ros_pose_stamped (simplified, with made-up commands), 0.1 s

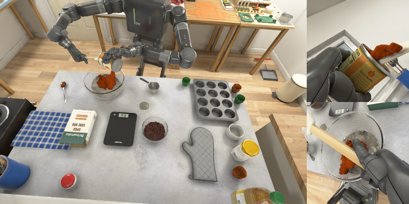R 434 -226 193, -63 60 -50, 76 31 -58, 0, tips 66 97 76, 22 44 61, 6 45 54, -12 42 47, -28 38 46. L 543 -7 295, 91 -16 -39, -33 33 -89, 59, tips 17 -9 124, 20 -85 125, 3 -82 126, -12 -83 121, -27 -86 109. Base. Camera 1067 416 865, -55 -17 -82, -35 94 4
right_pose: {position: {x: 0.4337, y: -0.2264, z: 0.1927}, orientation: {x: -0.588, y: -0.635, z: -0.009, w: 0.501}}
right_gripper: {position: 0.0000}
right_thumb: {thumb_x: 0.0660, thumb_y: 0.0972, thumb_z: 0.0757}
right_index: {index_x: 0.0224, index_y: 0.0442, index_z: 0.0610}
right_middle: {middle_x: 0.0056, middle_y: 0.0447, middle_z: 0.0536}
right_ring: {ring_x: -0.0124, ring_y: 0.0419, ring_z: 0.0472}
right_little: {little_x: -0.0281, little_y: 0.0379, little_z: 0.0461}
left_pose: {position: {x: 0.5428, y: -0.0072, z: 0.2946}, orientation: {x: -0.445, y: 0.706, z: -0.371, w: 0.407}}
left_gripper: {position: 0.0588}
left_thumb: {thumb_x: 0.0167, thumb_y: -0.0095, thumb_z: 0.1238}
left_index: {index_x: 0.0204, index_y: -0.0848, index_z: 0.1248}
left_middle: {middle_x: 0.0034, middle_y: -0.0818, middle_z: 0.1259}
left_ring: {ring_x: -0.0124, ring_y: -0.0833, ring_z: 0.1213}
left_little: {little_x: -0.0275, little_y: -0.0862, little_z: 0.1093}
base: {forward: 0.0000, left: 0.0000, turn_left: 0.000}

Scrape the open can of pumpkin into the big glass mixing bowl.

right_pose: {position: {x: 0.4221, y: -0.2329, z: 0.1943}, orientation: {x: -0.573, y: -0.601, z: 0.029, w: 0.557}}
right_thumb: {thumb_x: 0.0643, thumb_y: 0.0952, thumb_z: 0.0794}
right_index: {index_x: 0.0223, index_y: 0.0434, index_z: 0.0591}
right_middle: {middle_x: 0.0055, middle_y: 0.0467, middle_z: 0.0532}
right_ring: {ring_x: -0.0125, ring_y: 0.0432, ring_z: 0.0467}
right_little: {little_x: -0.0282, little_y: 0.0380, little_z: 0.0462}
left_pose: {position: {x: 0.5444, y: -0.0070, z: 0.2960}, orientation: {x: -0.429, y: 0.681, z: -0.393, w: 0.444}}
left_gripper: {position: 0.0441}
left_thumb: {thumb_x: 0.0185, thumb_y: -0.0498, thumb_z: 0.1148}
left_index: {index_x: 0.0200, index_y: -0.0609, index_z: 0.1224}
left_middle: {middle_x: 0.0038, middle_y: -0.0697, middle_z: 0.1234}
left_ring: {ring_x: -0.0128, ring_y: -0.0789, ring_z: 0.1217}
left_little: {little_x: -0.0279, little_y: -0.0844, little_z: 0.1100}
